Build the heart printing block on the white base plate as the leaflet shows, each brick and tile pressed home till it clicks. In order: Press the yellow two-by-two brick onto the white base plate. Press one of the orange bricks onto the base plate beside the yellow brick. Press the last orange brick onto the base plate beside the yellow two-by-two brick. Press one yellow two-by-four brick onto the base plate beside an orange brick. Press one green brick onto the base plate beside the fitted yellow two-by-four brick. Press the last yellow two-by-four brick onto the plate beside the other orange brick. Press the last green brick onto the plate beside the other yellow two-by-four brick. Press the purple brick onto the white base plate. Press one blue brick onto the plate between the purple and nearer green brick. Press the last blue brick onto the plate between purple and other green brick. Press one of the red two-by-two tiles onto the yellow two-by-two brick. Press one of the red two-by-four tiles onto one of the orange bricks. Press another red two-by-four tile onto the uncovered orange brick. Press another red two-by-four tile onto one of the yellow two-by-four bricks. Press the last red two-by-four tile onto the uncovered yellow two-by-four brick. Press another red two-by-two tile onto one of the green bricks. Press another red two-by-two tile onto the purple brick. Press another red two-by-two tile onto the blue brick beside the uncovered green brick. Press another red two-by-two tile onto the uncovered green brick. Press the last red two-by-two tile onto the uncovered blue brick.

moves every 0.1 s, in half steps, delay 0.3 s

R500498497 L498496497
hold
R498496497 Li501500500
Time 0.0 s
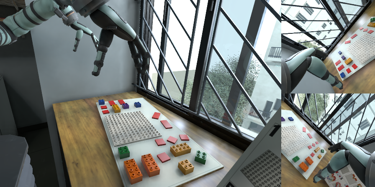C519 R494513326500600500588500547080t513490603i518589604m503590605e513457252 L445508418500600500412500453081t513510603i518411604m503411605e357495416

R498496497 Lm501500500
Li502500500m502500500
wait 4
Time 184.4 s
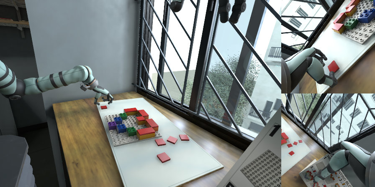C519 R524488304500600500588500547080t513490603i518589604m503590605e508457219 L458582431500600500407500463027t513488590i513433592m505463562e369553399

L499508498t501497500i501505500
L499500498t501498500i501505500
Lt500498500
Lt500498500i500505500
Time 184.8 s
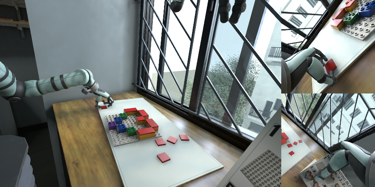C519 R524488304500600500588500547080t513490603i518589604m503590605e508457219 L459586432500600500408500462022t513485590i514438591m505463562e369554398

Lt500500501i500501500
Lt500499499i500502499m500500499
Lt500496499i500504499m500500497
hold
Lm500500497
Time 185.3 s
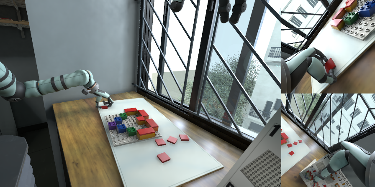C519 R524488304500600500588500547080t513490603i518589604m503590605e508457219 L459586432500600500408500462018t514483591i514441591m505463562e369554398

Li501505499m500500497
Lt501496499
Lm500500497
Lt500497499
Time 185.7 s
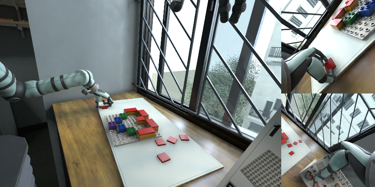C519 R524488304500600500588500547080t513490603i518589604m503590605e508457219 L459586432500600500408500462017t514482590i514441591m505463559e369554398

hold
L499498498m500500498
L499490498
L499480498
L501464498
L501452496
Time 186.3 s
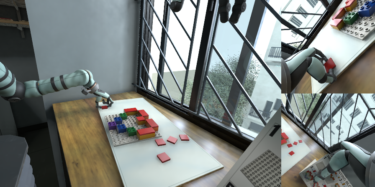C519 R524488304500600500588500547080t513490603i518589604m503590605e508457219 L459586432500600500408500462016t514481590i514441591m505463555e369554398

L516448480
L534452462e535494515
L549470446e550508506
L561486435500502500500e558516500
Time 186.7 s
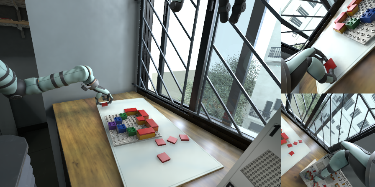C519 R524488304500600500588500547080t513490603i518589604m503590605e508457219 L459580431500600500408500462016t514481591i514442591m505463554e369552400

L565494429e566518496
L565496429e567518491
L559498434e564518488
L550500442500502500500e557516483
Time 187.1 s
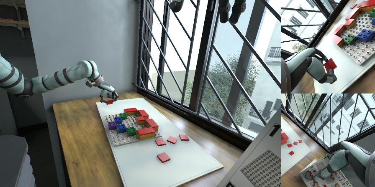C519 R524488304500600500588500547080t513490603i518589604m503590605e508457219 L469574421500600500407500462016t514481591i514442591m505463554e378553402

L539506453
L529512465
L516518480
L505518491
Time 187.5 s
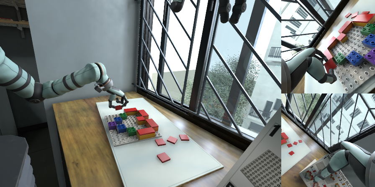C519 R524488304500600500588500547080t513490603i518589604m503590605e507457219 L483574406499600501407500463016t514481591i514442591m505463554e392556400

L499510498
L498504501
hold
hold
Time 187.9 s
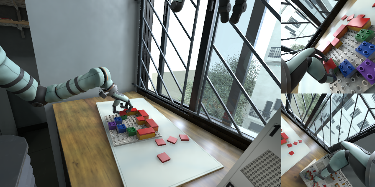C519 R524488304500600500588500547080t513490603i518589604m503590605e507457219 L487578401499600500407500463016t514481591i514442591m505463554e396559397

hold
L499500502
L499498502500498500500
L501498502
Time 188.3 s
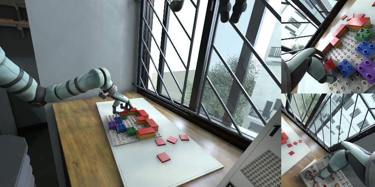C519 R524488303500600500588500547080t513490603i518589604m503590605e507457219 L487578401500600501407500463016t514481590i514441591m505463554e395559397

L503500503
L502502501
L500504500i500504499m500499500
L500502500t500499500i500501500m500499500
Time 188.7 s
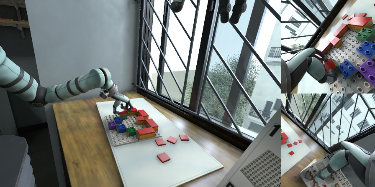C519 R524488304500600500588500547080t513490603i518589604m503590605e508457219 L488578402499600500407500462016t514481591i514442591m505463554e396559397

L500498500t500501500i500499500m500501500
L500496500t500502500i500498500m500501500
L500494500t500502500i500498500
L500488500t500503500i500497500
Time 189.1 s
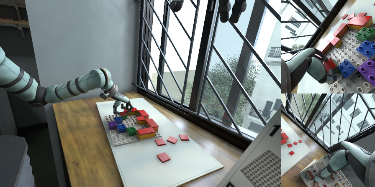C519 R524488303500600500588500547080t513490603i518589604m503590605e508457219 L488579402499600501407500462017t514481591i514442592m505462554e396559396

L499482498t500497500i500503500m500500509
L495484496t500495500i500505500
L494488498
L496494499t500496500i500505500
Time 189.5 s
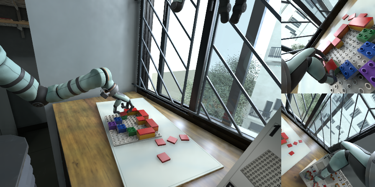C519 R524488304500600500588500547080t513490603i518589604m503590605e507457219 L488578402499600500407500462020t514484591i514439592m505464554e397558397

hold
Lt500498500i500502500
L498498499t500498500i500501500
L498500499t501497500
